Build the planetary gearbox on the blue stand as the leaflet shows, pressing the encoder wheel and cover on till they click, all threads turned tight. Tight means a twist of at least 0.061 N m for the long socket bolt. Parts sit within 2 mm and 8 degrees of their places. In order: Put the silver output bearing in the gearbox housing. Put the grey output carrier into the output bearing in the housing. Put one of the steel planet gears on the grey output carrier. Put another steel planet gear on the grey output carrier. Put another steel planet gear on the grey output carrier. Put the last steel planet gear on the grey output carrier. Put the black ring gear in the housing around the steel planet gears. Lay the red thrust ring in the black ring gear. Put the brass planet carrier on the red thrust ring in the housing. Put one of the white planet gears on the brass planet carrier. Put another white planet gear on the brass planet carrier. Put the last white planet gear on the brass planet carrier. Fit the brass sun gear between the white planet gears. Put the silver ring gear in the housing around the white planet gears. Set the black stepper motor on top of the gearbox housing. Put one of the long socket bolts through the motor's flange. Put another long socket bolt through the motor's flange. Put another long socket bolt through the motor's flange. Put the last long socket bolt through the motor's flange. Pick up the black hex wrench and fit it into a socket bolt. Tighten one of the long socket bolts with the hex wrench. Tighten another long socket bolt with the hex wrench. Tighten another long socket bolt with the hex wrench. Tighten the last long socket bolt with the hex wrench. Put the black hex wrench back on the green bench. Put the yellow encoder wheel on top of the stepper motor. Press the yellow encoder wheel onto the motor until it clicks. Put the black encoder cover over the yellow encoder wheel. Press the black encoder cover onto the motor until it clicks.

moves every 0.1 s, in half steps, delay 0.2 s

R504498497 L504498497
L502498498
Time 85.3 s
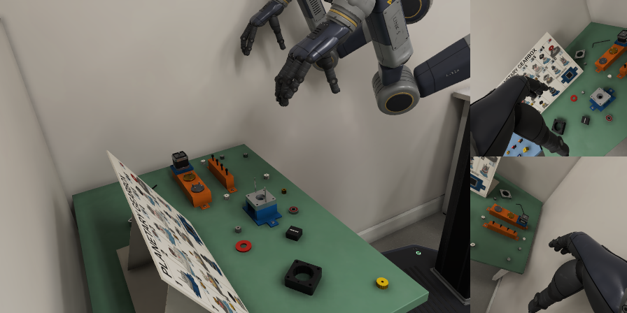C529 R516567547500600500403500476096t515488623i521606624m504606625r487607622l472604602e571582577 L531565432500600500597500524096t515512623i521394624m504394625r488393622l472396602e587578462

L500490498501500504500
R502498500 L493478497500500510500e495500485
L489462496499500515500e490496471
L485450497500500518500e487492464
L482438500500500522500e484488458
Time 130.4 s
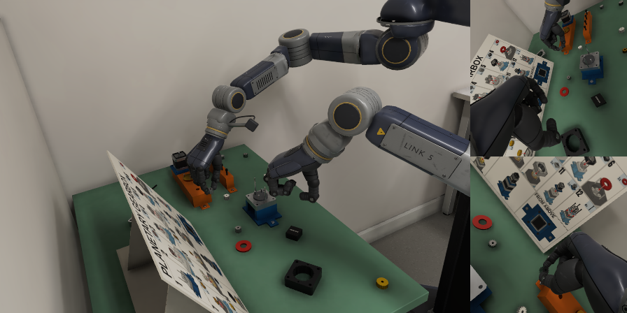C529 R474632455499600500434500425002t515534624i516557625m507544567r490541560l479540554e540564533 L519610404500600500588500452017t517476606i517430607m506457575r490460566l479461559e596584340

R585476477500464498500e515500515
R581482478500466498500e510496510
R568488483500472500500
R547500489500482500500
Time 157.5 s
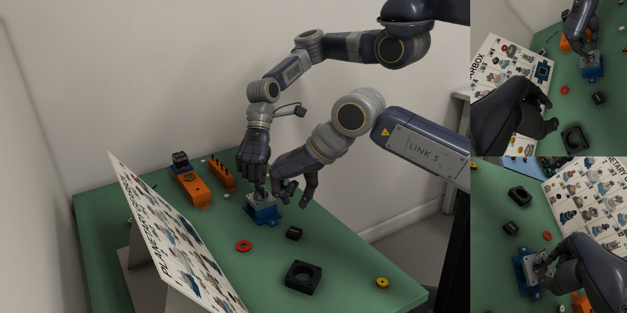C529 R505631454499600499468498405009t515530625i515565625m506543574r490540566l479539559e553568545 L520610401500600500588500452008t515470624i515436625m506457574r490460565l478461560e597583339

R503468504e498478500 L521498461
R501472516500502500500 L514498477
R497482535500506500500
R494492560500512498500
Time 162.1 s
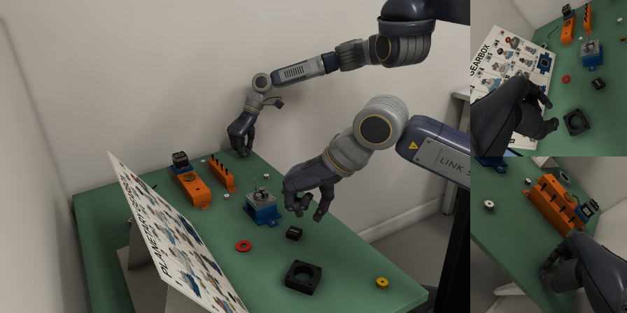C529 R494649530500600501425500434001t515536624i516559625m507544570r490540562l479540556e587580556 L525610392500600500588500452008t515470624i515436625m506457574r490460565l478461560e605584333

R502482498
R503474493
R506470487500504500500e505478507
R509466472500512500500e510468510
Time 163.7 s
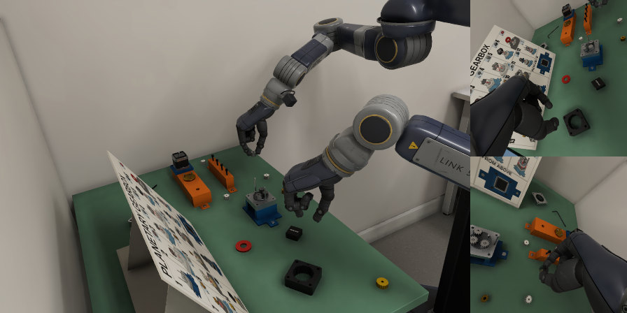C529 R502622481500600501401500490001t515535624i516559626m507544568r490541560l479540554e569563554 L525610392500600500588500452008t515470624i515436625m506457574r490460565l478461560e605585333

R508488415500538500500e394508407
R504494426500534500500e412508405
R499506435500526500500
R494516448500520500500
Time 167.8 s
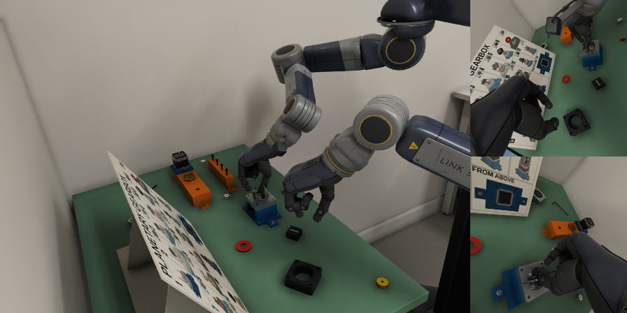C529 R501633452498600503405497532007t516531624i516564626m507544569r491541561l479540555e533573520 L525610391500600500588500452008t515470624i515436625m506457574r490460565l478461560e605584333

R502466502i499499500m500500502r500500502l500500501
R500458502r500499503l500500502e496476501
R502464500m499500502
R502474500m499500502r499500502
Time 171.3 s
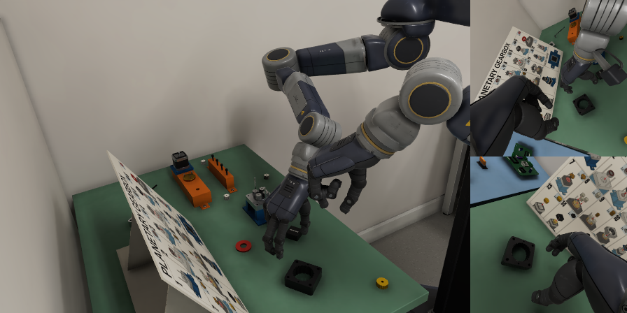C529 R518637401500600501431501428076t515501625i523592625m506592625r490540566l478540560e525570497 L533594376500600500588500452008t515470624i515436625m506457574r490460565l478461560e613578326

R509504476498484498500
R504500491498494498500
hold
hold
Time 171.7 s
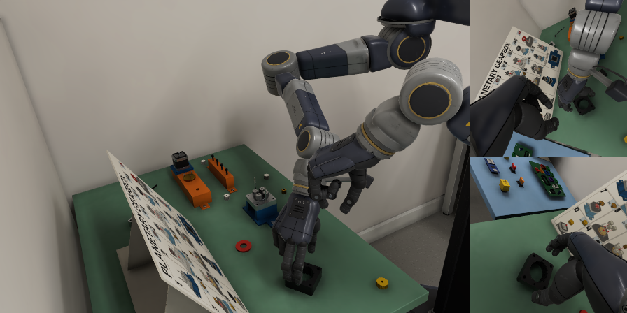C529 R522640391500600501450500414076t515501625i523592625m506592625r490540566l478540560e524570490 L533594376500600500588500452008t515470624i515436625m506457574r490460565l478461560e614578326

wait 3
R501500504 L500500502
hold
L500500502
hold
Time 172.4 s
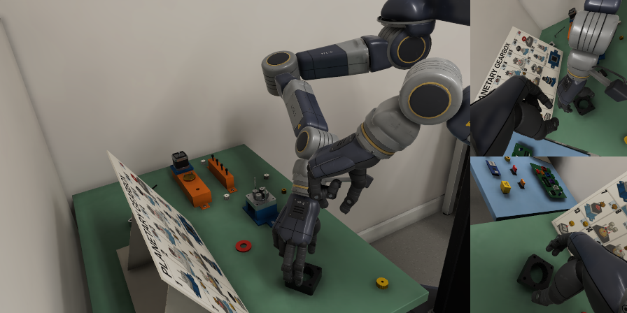C529 R522640390500600500450500413076t515501625i523592625m506592625r490540566l478540560e524571490 L533594376500600500588500452008t515470624i515436625m506457574r490460565l478461560e613578326

hold
R502510500
R502520500
R502526502
R502524502
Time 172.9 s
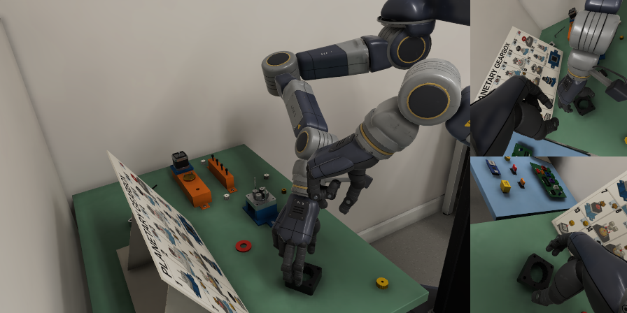C529 R522641390500600500450500413076t515501625i523592625m506592625r490540566l478540560e524571490 L533594376500600500588500452008t515470624i515436625m506457574r490460565l478461560e613578326

R500522502e501506494
R500518500e501506494
R502510500
hold
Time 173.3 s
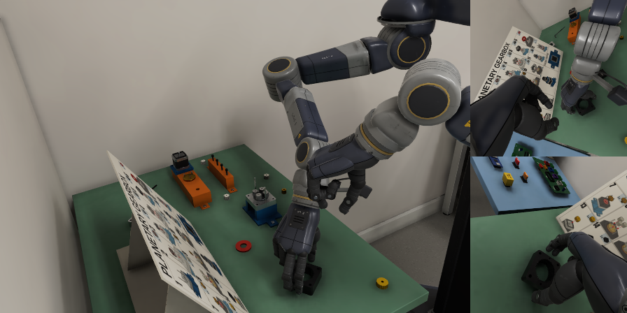C529 R522646390500600500450500413076t515501625i523592625m506592625r490540566l478540560e525574489 L533594376500600500588500452008t515470624i515436625m506457574r490460565l478461560e613578326

hold
Rt500503499i500495500m500496500
Ri500494500m500495500
Rt500504500i500494500m500495500
Rt500506500i500494500m500495500
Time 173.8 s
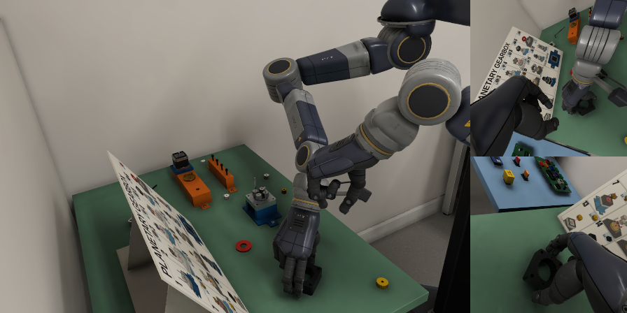C529 R522648390500600500450500413074t515502625i523591625m506591625r490540566l478540560e525575489 L533594376500600500588500452008t515470624i515436625m506457574r490460565l478461560e613578326

Rt500506500i500494500m500495500
Rt500505500i500495500m500495500
Rt500505500i500495500m500495500
Rt500501500i500500501m500495500
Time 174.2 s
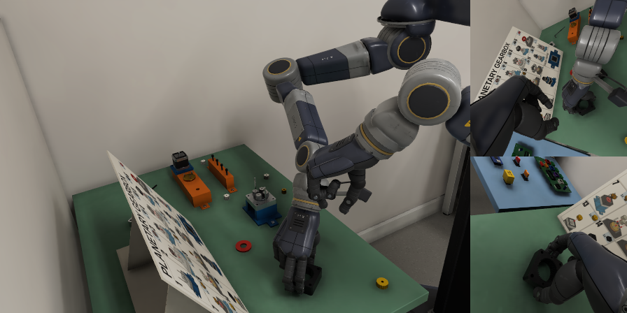C529 R522648390500600500450500413060t515508624i523583625m506584625r490540566l478540560e525575489 L533594376500600500588500452008t515470624i515436625m506457574r490460565l478461560e613578326

Rt500504500i500498500m500499500
Rt501511500i500495500m500496500r500500498l500500498
Rt501518499i499491499m500493499r500500497
Rt501519498m500492498r500500497l501500497
Rt501519498i499490499m500491498r500500497
Rr500500497l501501498
Rr500500497l501500498
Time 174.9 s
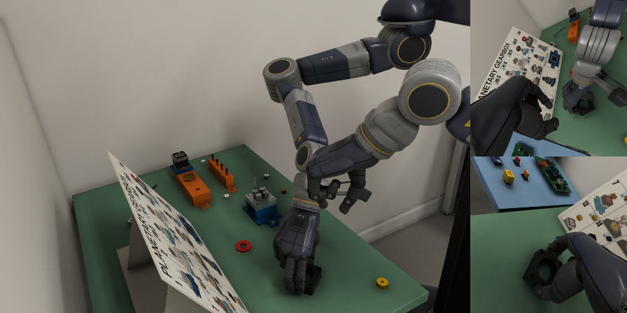C529 R522648390500600500450500413055t515511624i523581625m506581625r490540563l479540557e525575489 L533594376500600500588500452008t515470624i515436625m506457574r490460565l478461560e613578326

Rr500500497l500500498
hold
R500498502r500501497l500500498
R500490502500498502500
R501476504l500501498
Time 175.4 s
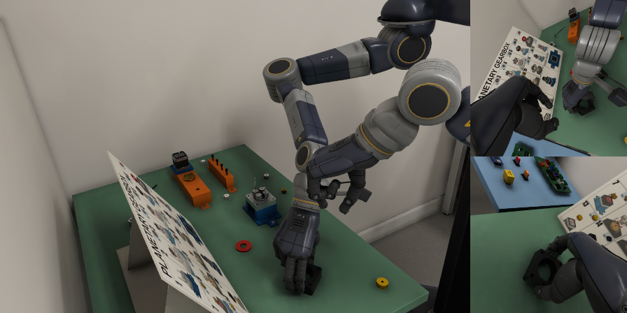C529 R522648390500600500450500413055t515511624i523581625m506581625r490540559l479540554e525575489 L533594376500600500588500452008t515470624i515436625m506457574r490460565l478461560e613578326

R500456510500490500500
R498440519500480500500r499501499
R492424530498472500500e496436542
R491416538500468500500r500501499l500501499
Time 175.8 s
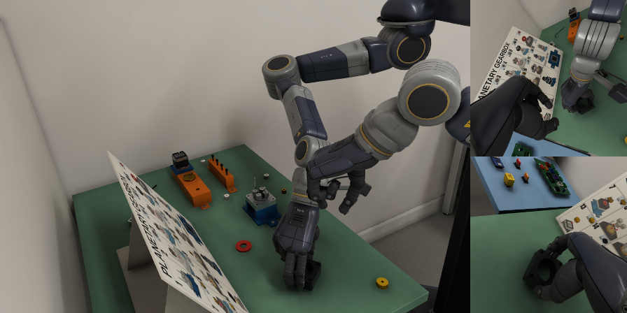C529 R522643391500600501453500412055t515511625i523581625m506581625r490541557l478541552e524572490 L532594376500600500588500452008t515470624i515436625m506457574r490460565l478461560e613578326

R487422547500466500500
R486432554500464498500
R483440567500462498500r499502500
R479450578500462500500
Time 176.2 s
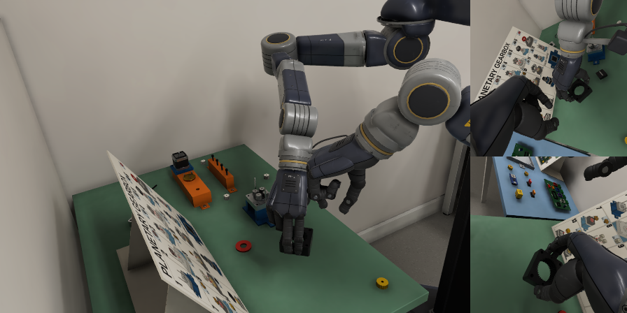C529 R519627399499600500474500403055t515511625i523581625m506581625r490542556l478542551e525559501 L533594376500600500588500452008t515470624i515436625m506457574r490460565l478461560e613578326

R475466589500464500500e528522568
R474480595500464498500e531530563
R474492597502464498500e528532550
R474498595502464498500e527526542
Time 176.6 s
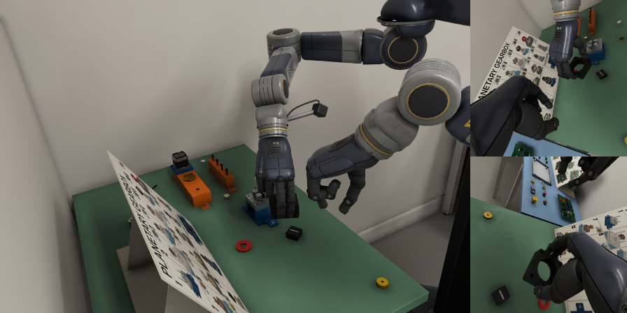C529 R515617415499600500502500400055t515511625i523581625m506581625r489543556l478542551e530561517 L533594376500600500588500452008t515470624i515436625m506457574r490460565l478461560e613578326

R477504588500466498500e520520529
R477506582500468500500
R479510578502474500500
R481514571502480500500
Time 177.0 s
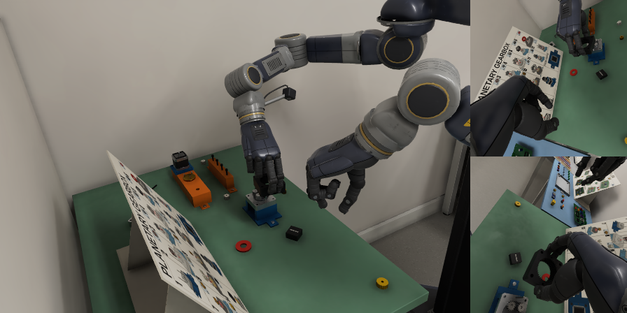C529 R509617435500600499528499404055t515511625i523581625m506581625r489543556l478542551e536566527 L532594376500600500588500452008t515470624i515436625m506457574r490460565l478461560e613578326

R489516549502486500500e505508505
R495514525502492500500e500504498
R500508508502496500500e497500496
R502502502
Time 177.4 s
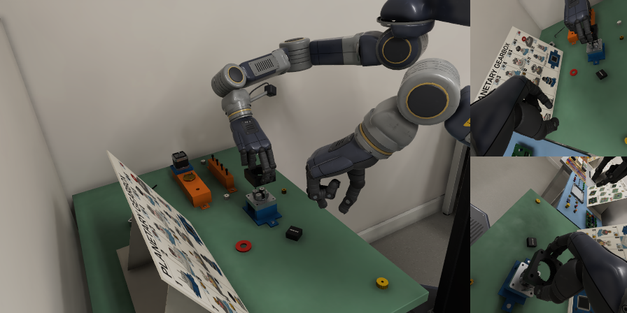C529 R504620450500600500543500410055t515511625i523581625m506581625r489543556l478542551e539570531 L532594376500600500588500452008t515470624i515436625m506457574r490460565l478461560e613578326

hold
hold
hold
hold
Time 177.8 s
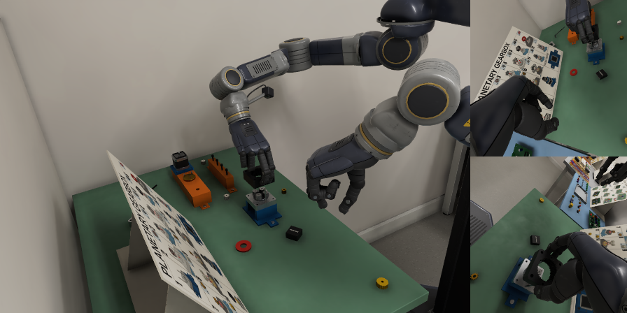C529 R504622451500600500544500410055t515511625i523581625m506581625r489543556l478542551e539570531 L532594376500600500588500452008t515470624i515436625m506457574r490460565l478461560e613578326

hold
R504496497
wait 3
R504500501
R504506501
R502504500502500502500
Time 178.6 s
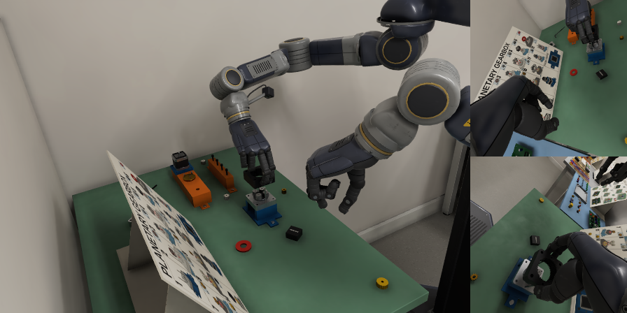C529 R504622451500600500544500410055t515511625i523581625m506581625r489543556l478542551e539570530 L532594376500600500588500452008t515470624i515436625m506457574r490460565l478461560e613578326

R502500500
R504498499
R504498499
R502498500
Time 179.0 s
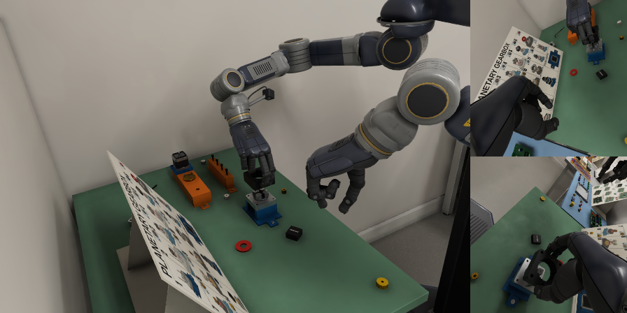C529 R504623451500600501544501410055t515511625i523581625m506581625r489543556l478542551e539570530 L532594376500600500588500452008t515470624i515436625m506457574r490460565l478461560e613578326

hold
R502498500
R502498500
R504498499
R504498499
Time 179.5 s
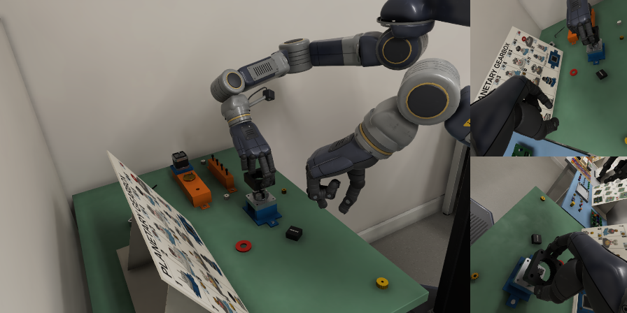C529 R504624451499600501544501410055t515511625i523581625m506581625r489543556l478542551e539570530 L532594376500600500588500452008t515470624i515436625m506457574r490460565l478461560e613578326

hold
R502498500
R502498500
hold
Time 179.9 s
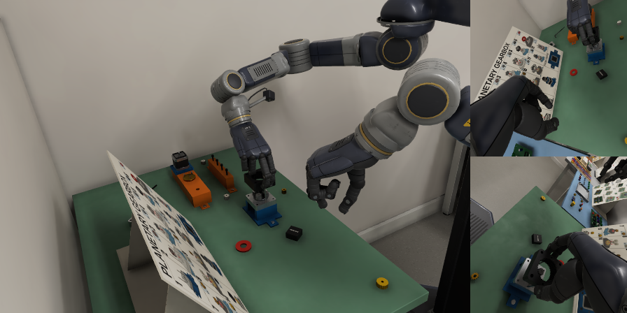C529 R504624451499600501544501410055t515511625i523581625m506581625r489543556l478542551e539571530 L532594376500600500588500452008t515470624i515436625m506457574r490460565l478461560e613578326

hold
R502508502
R502520500
R502526500
R502524498e499510494
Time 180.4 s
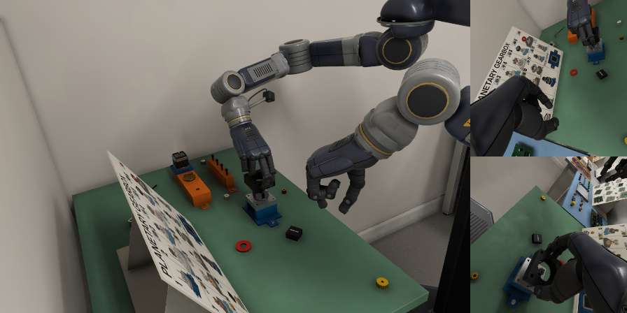C529 R504625451499600501544501410055t515511625i523581625m506581625r489543556l478542551e539571530 L532594376500600500588500452008t515470624i515436625m506457574r490460565l478461560e613578326

R504514497e497504494
R504504497e500502498
R502498500e497500496
R502498500e497500496
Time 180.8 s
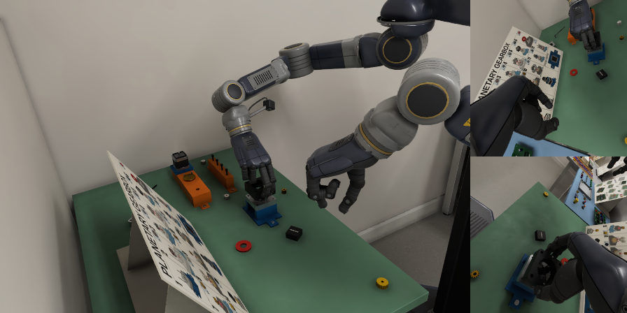C529 R504631451500600501544501410055t515511625i524581625m506581625r489543556l478542551e539574530 L532594376500600500588500452008t515470624i515436625m506457574r490460565l478461560e613578326

Re497500496
R502498500
R502500500
R502500502
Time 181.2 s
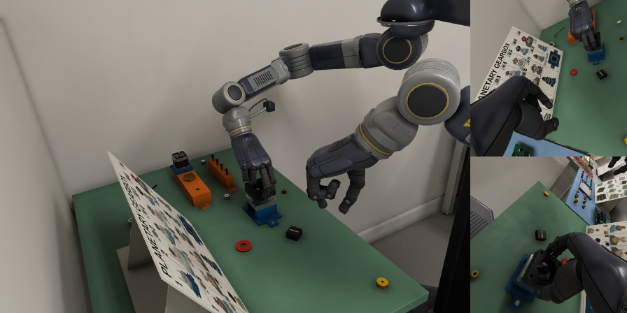C529 R504631451500600501544501410055t515511625i524581626m506581625r489543556l478542551e539574530 L532594376500600500588500452008t515470624i515436625m506457574r490460565l478461560e613578326

hold
hold
R504504499
R504510499
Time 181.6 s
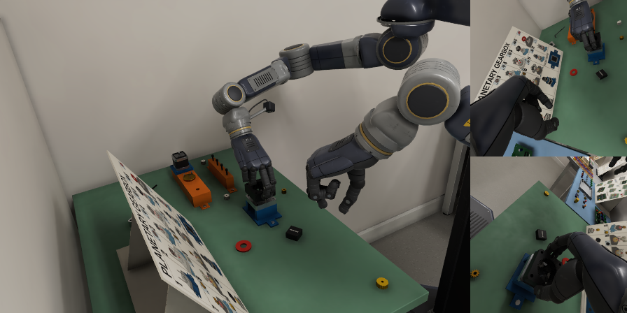C529 R504632451499600501544501410055t515511625i524581626m506581625r489543556l478542551e539574530 L532594376500600500588500452008t515470624i515436625m506457574r490460565l478461560e613578326

hold
R502500500
R502498502
R502498502
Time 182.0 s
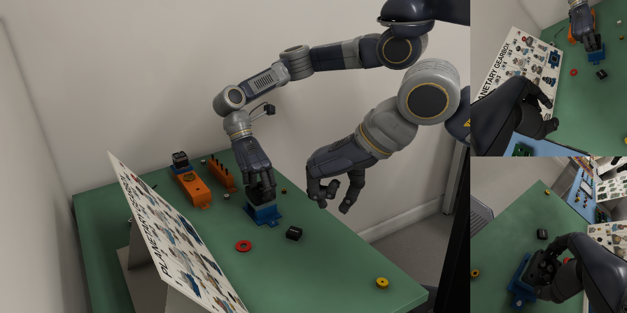C529 R504634451500600501544501410055t515511625i523581626m506581625r489543556l478542551e540576529 L532594376500600500588500452008t515470624i515436625m506457574r490460565l478461560e613578326

R502498500
hold
R504498499
R504500499
hold
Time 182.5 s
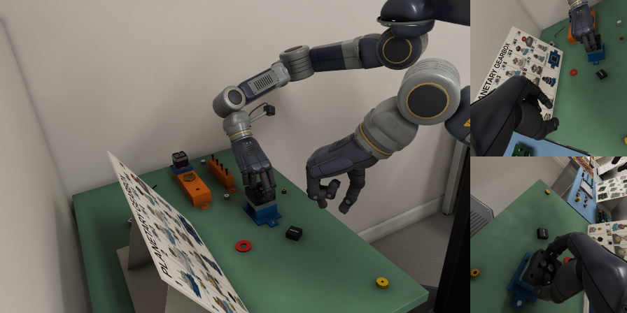C529 R504634451500600501544501410055t515511625i523581626m506581625r489543556l478542551e540576529 L532594376500600500588500452008t515470624i515436625m506457574r490460565l478461560e613578326

R502498500
R502498500
hold
hold
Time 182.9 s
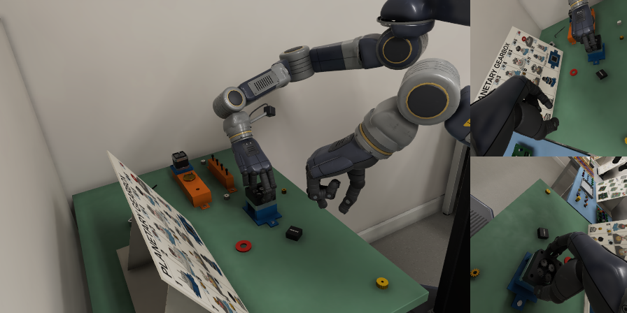C529 R504635451499600501544501410055t515511625i523581626m506581625r489543556l478542551e540576529 L532594376500600500588500452008t515470624i515436625m506457574r490460565l478461560e613578326

hold
R502498502t500509499i500495499m500496499
Rt500501500i500499500m500499500
Rt500499500i500502500m500501500
Rt500497500i500503500m500503500
Rt500497500i500504500m500504500
Rt500495500i500505500m500506500r500499502l500499501
Rt500497500m500504500r500498506l500500503
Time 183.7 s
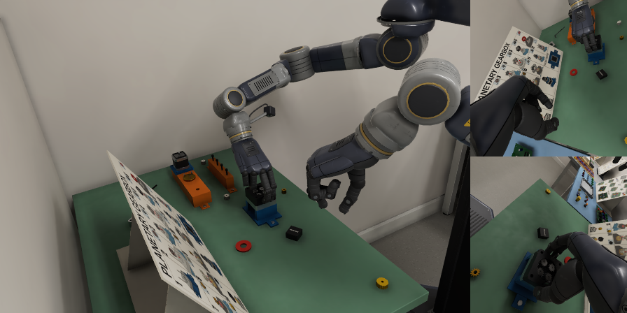C529 R504635451499600501544501410060t515508625i524584625m506584625r489543556l478542551e540576529 L533594376500600500588500452008t515470624i515436625m506457574r490460565l478461560e613578326

Rr500499504l500499503
Rr501497504l501498506
Rr500499504
Rr500498503l500500503
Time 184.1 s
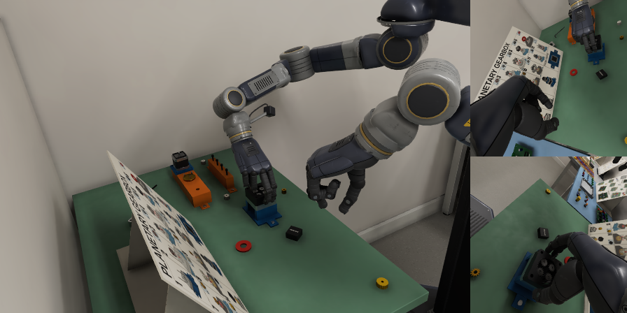C529 R504635451499600501544501410068t515505625i524588625m506588625r490542561l478541554e540576529 L532594376500600500588500452008t515470624i515436625m506457574r490460565l478461560e613578326

Rr500500502l500500502
Rr500500502
Lt500502501i500498501
Rl501500501 Lt500510502i499488502
Lt500525502i499473501
Lt500534499i500469499
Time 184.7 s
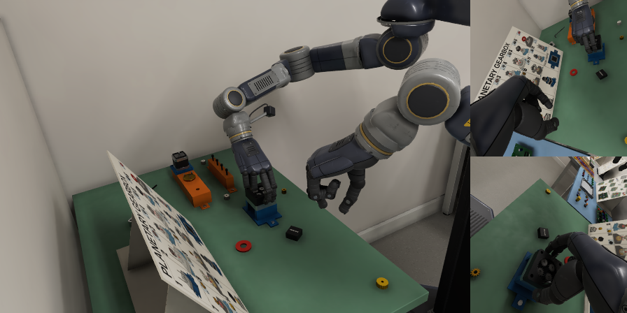C529 R504635451499600501544501410068t515505625i524588625m506588625r490540566l478539559e540576529 L532594376500600500588500452009t515470624i515435626m506457574r490460565l478461560e613578326

Lt500530497i501472496
Lt500519497
Lt500509498
hold
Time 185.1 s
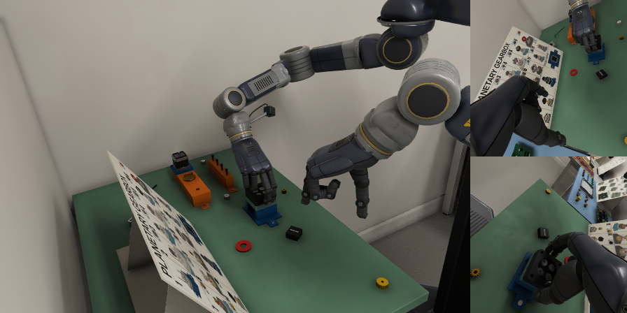C529 R504635451499600501544501410068t515505625i524588625m506588625r490540566l479539560e540576529 L532594376500600500588500452059t515503625i515402626m506457574r490460565l478461560e613578326

Li500499500
hold
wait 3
R504488499 L495508507t500493502i500508502
R504476499 L485522517t500485501i500517500
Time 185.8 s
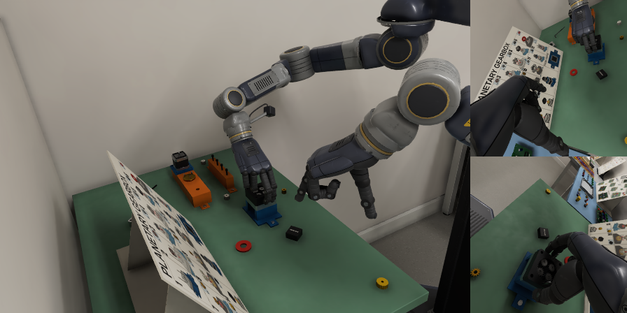C529 R504635451499600501544501410068t515505625i524588625m506588625r490540566l479539560e540576529 L532594376500600500588500452072t515512623i515394624m506457574r490460565l478461560e613578326

R502470500e496482501 L474538532t501485500i500516497
R500468500e494480499 L463552542500502500500t500490497i500512491
R500468502e496484501 L454560548500504500500t500493493i501512484
R499468504e498486502 L451566552t500489486i500507489
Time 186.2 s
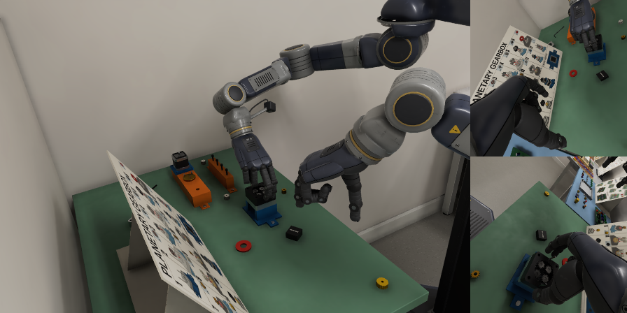C529 R504631451499600501544502410068t515505625i524588625m506588625r490540566l479539560e540574530 L529599380500600500588500452050t515499625i515411624m506457574r490460565l478461560e610580328

R493470514500506500500e501486506 L452568554500502502500t501490485i500503492
R483474528498512500500e509488515 L452568554500504502500t500496491i500501497
R469474549498522500500e517488523 L451568552t499500499i500501500
R454472566500530500500e519488525 L451568552498502502500t500494500i501506498m500500498r500499499l501500499
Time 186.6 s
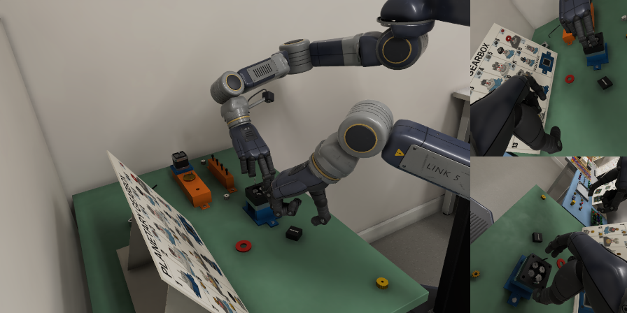C529 R503624452499600501543502410068t515505625i524588625m506588625r490540566l479539560e540571531 L518613391501600500586500450032t516486611i516422609m506457574r490460565l478461560e602585336

R446472578500534500500e521486526 L450566555498504502500t500498499i500502499m501500500r500499500l501500500
R445470582500534500500e521486524 L449566553500504502500t501494497i501505498m500500498r500499499l500500498
R445470582500536500500e516484519 L451568552t500502498i499497501m500500501r500500501l500500501
R444470580500536500500e511480514 L451568552500502502500l500500501
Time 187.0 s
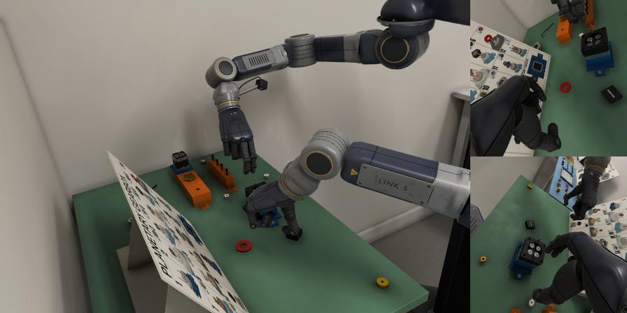C529 R494619465500600501524501403068t515505625i524588625m506588625r490540566l479539560e544568537 L507628403501600499585499447025t516482608i516426607m506457573r490460565l479461559e593588346

R448470576500534500500 L454562548500504502500t500503500
R452474568500530500500 L459552543m500500501
R465480550500522502500 L471538530
R480486531500514502500 L483522518500500502500
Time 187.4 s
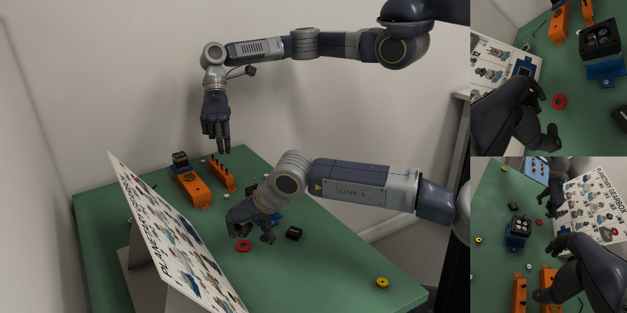C529 R481613483500600500497500400068t515505625i524588625m506588625r490540566l479539560e548564541 L496643414501600500584499445028t516483607i516423608m506457574r490460566l479461560e584591360

R493492514 L493508507
L498500502
R504498499 L502498500
R504498499500500500500
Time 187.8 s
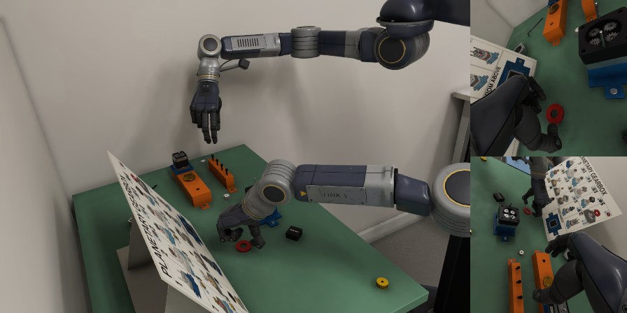C529 R475610491500600500485500401068t515505625i524588625m506588625r490540566l479539560e548563542 L491649419501600500583499445028t516483607i516423608m506457574r490460566l479461560e581591368

hold
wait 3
L504496499
hold
L504498497
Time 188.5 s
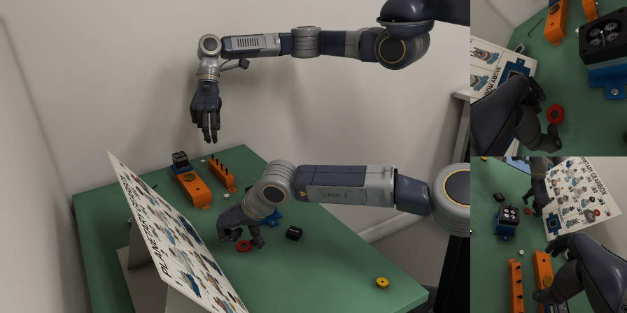C529 R475610491500600500485500401068t515505625i524588625m506588625r490540566l479539560e548563542 L491649419500600500583500445028t516483607i516423608m506457574r490460566l479461560e581591369

hold
L504504499
L504514499
L504520499
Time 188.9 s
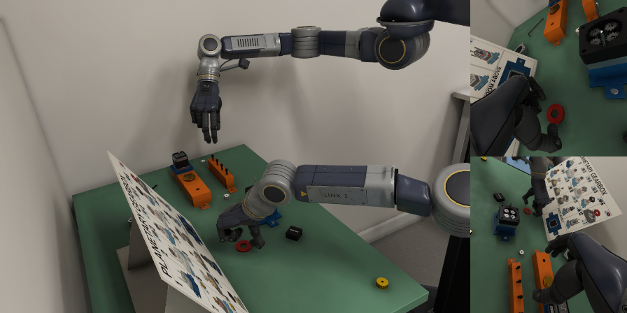C529 R475610491500600500486500401068t515505625i524588625m506588625r490540566l479539560e548563542 L491649419500600500583500445028t516483607i516423608m506457574r490460566l479461560e581591368

L504522499
L504516499
hold
Li500499500
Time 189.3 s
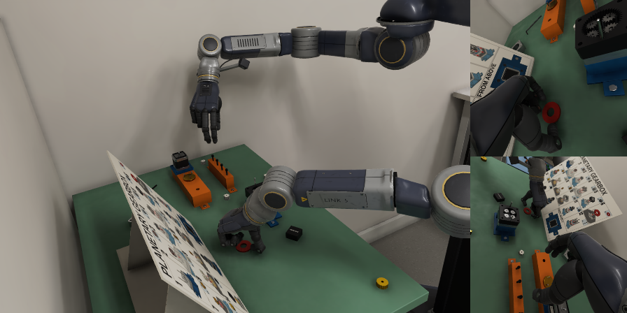C529 R475610491500600500486500401068t515505625i524588625m506588625r490540566l479539560e548563542 L491653419500600500583500445028t516483607i516423608m506457574r490460566l479461560e582593370

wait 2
Lt501495500i501505501
hold
Lt501495500
Li500505500
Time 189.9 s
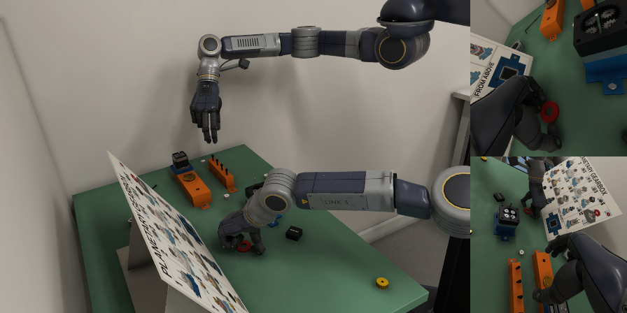C529 R475610491500600500486500401068t515505625i524588625m506588625r490540566l479539560e548563541 L491654419500600500583500445025t516481607i517425607m506457574r490460566l479461560e582593370

Li500505500
Lt500499500i500505500
Lt499501499i500501499
Lt499499499i500502499m500500497r500500497l501500497
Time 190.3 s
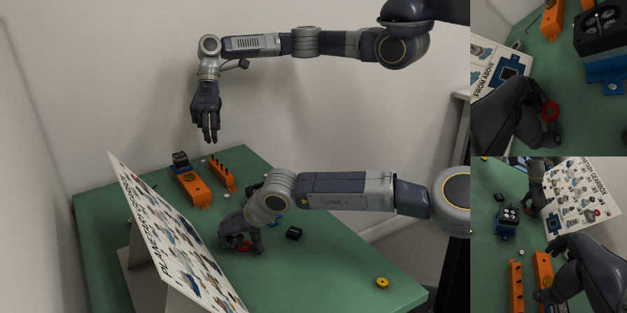C529 R475610491500600500485500401068t515505625i524588625m506588625r490540566l479539560e548563542 L491654419500600500583500445020t517478607i517430608m506457574r490460566l479461560e582593370

Lt500498499
Lt500496500i500503500m500500497r500500497
Lm500500497r500500497l500500497
Lt500497499m500500497
Li501504499m500500497r500500497
